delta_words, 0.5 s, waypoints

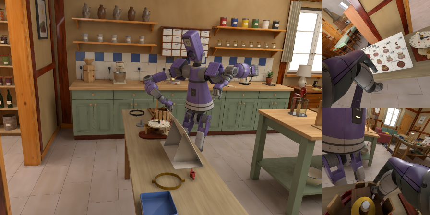R 110 638 2152, 21 93 30, 92 -9 -37, 3, tips 15 33 124, 16 57 126, 7 45 63, -11 43 55. L 419 406 1728, 0 100 0, 82 0 58, 21, tips 15 -22 124, 15 -72 125, 6 -43 74, -10 -40 66. Base. Camera 779, 1 27 96, 100 -5 0

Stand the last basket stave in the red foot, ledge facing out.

R left 16 up 54 near 5 tipnear 3 cw 9 tipleft 2 open 8t500496500i499509499m500499506r501497510 L right 0 open 1t500500500i500500500m500500500r500500499 B500500500
